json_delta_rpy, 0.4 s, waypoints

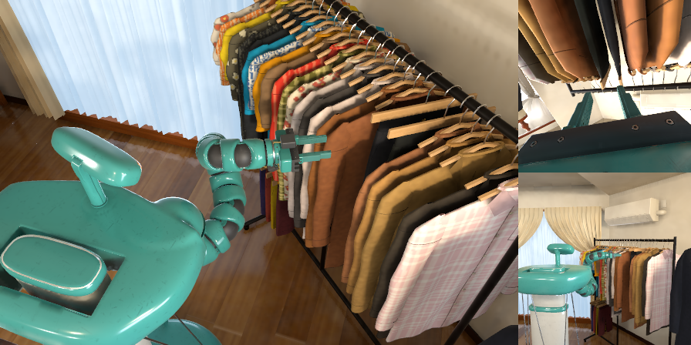R 376 -515 1354, 43 -90 -1, 90 43 4, 45. Camera -470 -661 2213, 62 24 -75, 32 -95 -4

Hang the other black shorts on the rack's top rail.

{"arm": {"position": {"x": -3.5, "y": 14.9, "z": -8.8}, "rotation": {"roll": 1.6, "pitch": 0.6, "yaw": -1.5}}}
